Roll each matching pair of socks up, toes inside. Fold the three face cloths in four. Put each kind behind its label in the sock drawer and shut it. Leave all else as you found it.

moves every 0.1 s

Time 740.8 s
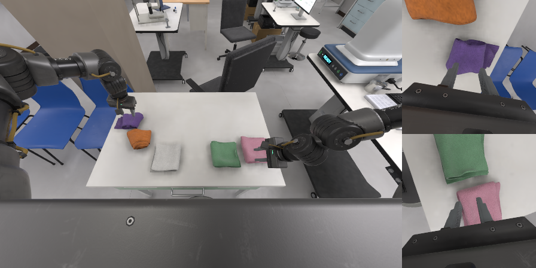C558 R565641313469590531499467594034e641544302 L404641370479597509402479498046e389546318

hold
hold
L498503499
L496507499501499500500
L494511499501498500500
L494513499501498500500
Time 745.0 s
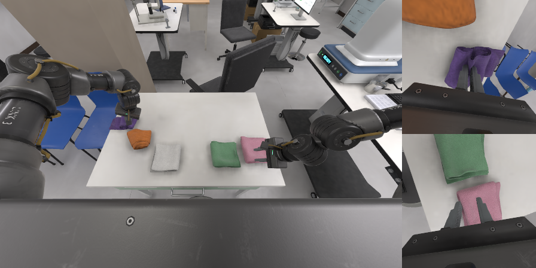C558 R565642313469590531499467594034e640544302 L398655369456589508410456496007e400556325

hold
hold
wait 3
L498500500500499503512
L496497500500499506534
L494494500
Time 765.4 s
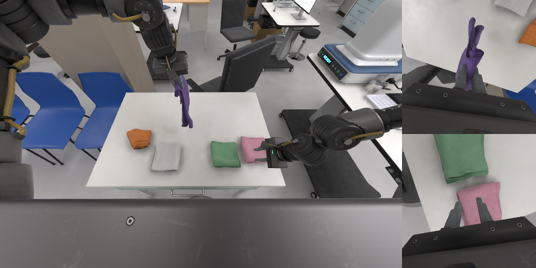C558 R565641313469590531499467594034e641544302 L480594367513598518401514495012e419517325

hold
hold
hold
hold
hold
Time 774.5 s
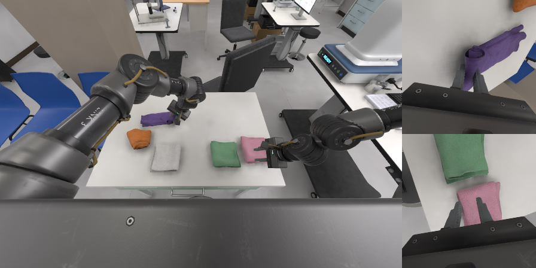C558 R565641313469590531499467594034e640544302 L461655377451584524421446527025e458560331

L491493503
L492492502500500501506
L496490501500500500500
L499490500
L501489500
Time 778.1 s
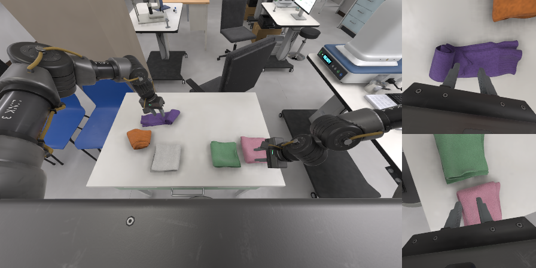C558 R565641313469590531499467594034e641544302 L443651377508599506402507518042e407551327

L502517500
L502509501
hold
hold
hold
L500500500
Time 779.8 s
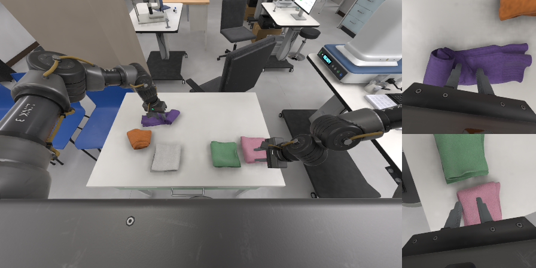C558 R565641313469590531499467594034e641544302 L444658377506600506402505518034e411556328

L502500499500499500495
L503500499
L503501499500500499495
L503501499
L504501499500500498495
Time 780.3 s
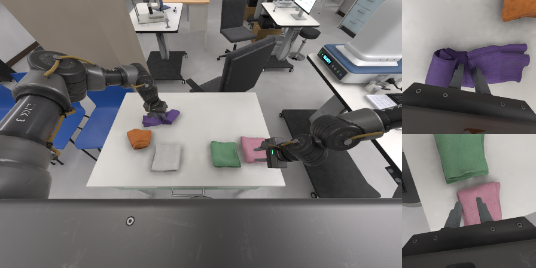C558 R565641313469590531499467594034e641544302 L445658377506600506402505517024e411556329

L504500499500500498500
L503501500499500497495
L502501500499500497500
L502501500499500496485
L504500499
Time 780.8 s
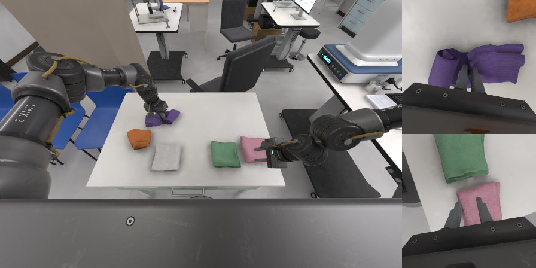C558 R565641313469590531499467594034e641544302 L446658376511599505402510517007e409557328

L505500499
hold
hold
hold
hold
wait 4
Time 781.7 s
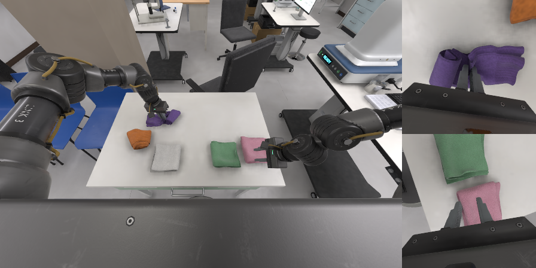C558 R565641313469590531499467594034e641544302 L447657376512599505402511517006e409557328

L499501500500500498510
L498501501500500498513
L496501501500500500500
L496501501501500504507
L496501501501500505500
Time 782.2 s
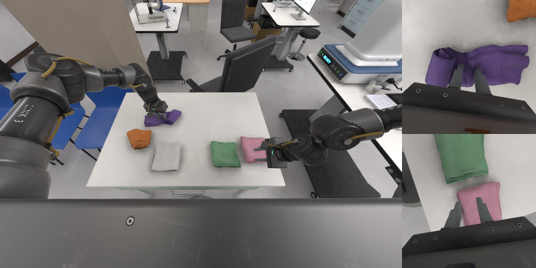C558 R565641313469590531499467594034e641544302 L446658377511599505402510517025e409557328

L497501501501500504506
L496500501501500503500
L495501500500500502505
L495501500500500502500
L496501500500500501504
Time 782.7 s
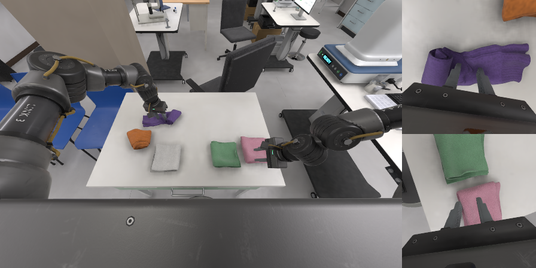C558 R565641313469590531499467594034e641544302 L444658377507600506402506517040e410557328

L497500501
L497500501500500501500
hold
hold
hold
L500494500
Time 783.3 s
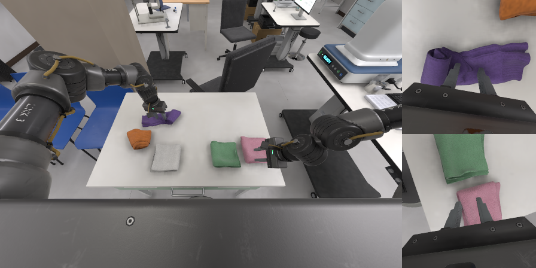C558 R565641313469590531499467594034e641544302 L443658377506600506402505517040e410556328

L498487499
L494484499500498500500
L489485499500495501500
L481489497499491501500
L474493496499488501503
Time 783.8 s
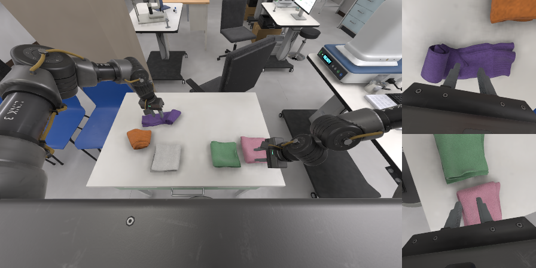C558 R565641313469590531499467594034e641544302 L440651376504600506401504511040e406552327

L468496495499487502500e481495494
L467498494499488502500e481495493
L467500495500489499500e476498491
L468504495500489496503
L472508496501490495500
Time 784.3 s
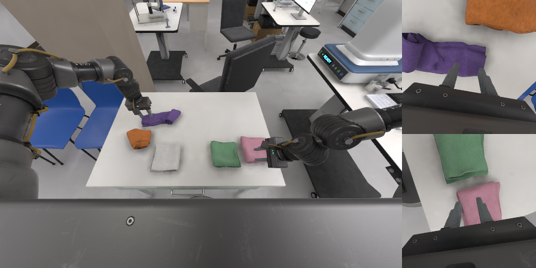C558 R565641313469590531499467594034e640543302 L425650374503600506400504492043e395551322

L477514496500491495500
L487514498500494496500
L496512500500497498500
L500508500
hold
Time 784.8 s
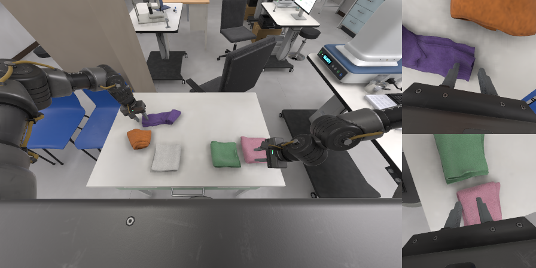C558 R565642313469590531499467594034e641544302 L418657373509599507402510481043e390556319

hold
hold
L500501500
L501503500
L501504500
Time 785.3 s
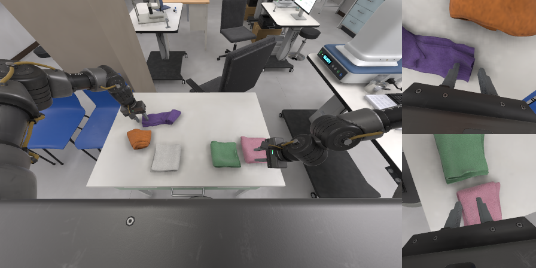C558 R565642313469590531499467594034e641544302 L418657373509599507402510482043e390556319

L500504500
L500504500
L500505500
L500500500
hold
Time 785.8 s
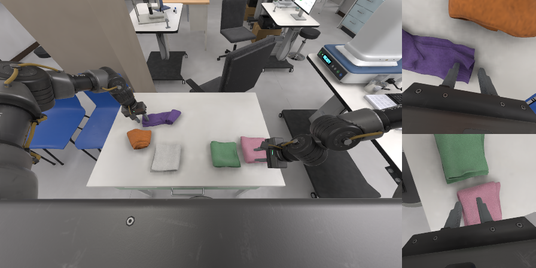C558 R565642313469590531499467594034e641544302 L418659373508599507402509482043e391557320

hold
hold
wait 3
L500501500
L500502500500500500495
L501502501
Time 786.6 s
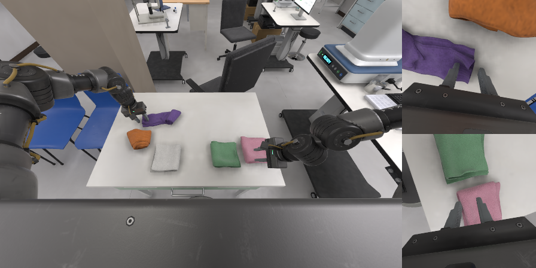C558 R565642313469590531499467594034e641544302 L418659373508599507402510481043e391557320

L502502501500499499490
L503502501501499498500
L503502500501500498495
L504502500501500497500
L504502500500500497495
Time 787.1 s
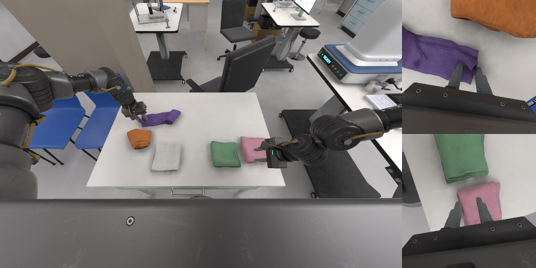C558 R565642313469590531499467594034e641544302 L418659373510599508403512481029e390558319

L505503501500500496500
L504502501500500496495
L505502501501500495500
L505502501501500494495
L506502501501500494500
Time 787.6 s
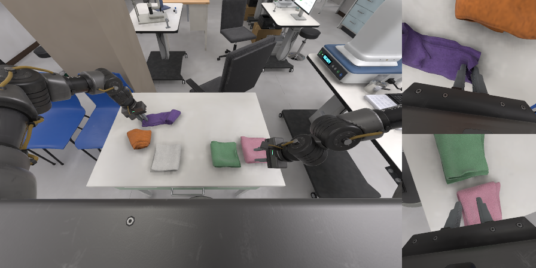C558 R565642313469590531499467594034e641544302 L420658374517598509404519481016e388559318

L504502501501500494492
L506502501501500496492
L504500501501500498495
L504501501
hold
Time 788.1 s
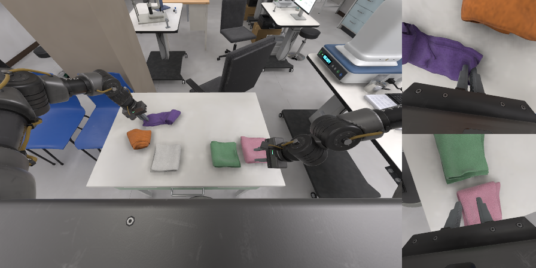C558 R565642313469590531499467594034e641544302 L422658374522597510405524481005e386560317

hold
L500502500
hold
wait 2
L501493500
L504485500
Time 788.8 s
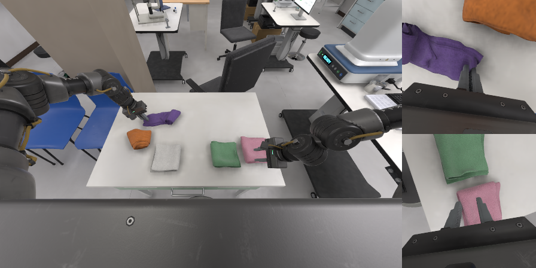C558 R565642313469590531499467594034e641544302 L423657374523597510405524481004e386559316

L507474501501501500500
L510467501501502500500
L514462501502502499500
L517463501502501497500
L520464501502501496500
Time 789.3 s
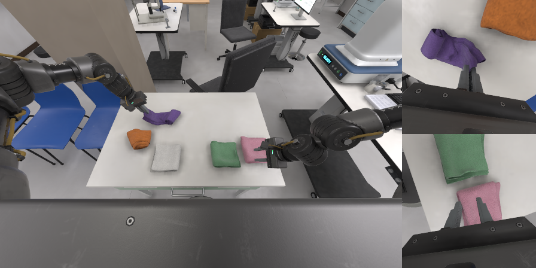C558 R565642313469590531499467594034e641544302 L428642374524596512405526484004e384550316

L522465501502501496500
L524465501502501496500
L523468501502500496500
L516478501
hold
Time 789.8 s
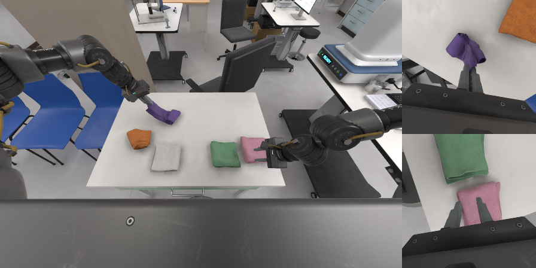C558 R565642313469590531499467594034e640544302 L438626375530594516406532486004e384544315

hold
L500501501500501499500
hold
L500500500
hold
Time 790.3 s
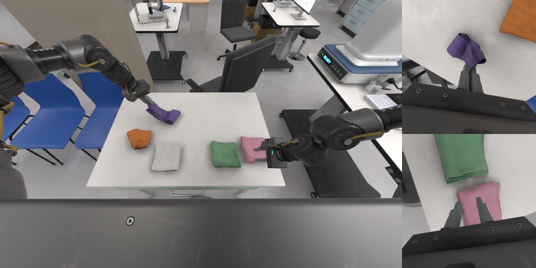C558 R565642313469590531499467594034e641544302 L439626375531594515406533487004e384544315

L505493500501500499500
L514481501502500498500e502488500
L522471501502500497500
L527467500502501496500
L528467500502501495500
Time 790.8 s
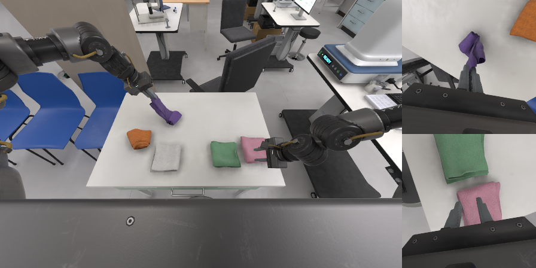C558 R565641313469590531499467594034e641544302 L446617376534592518408536488004e385539315

L528468501502501495500
L527469501501500495500
L529469501502500495500
L529469501502500496500
L530470500502501496500
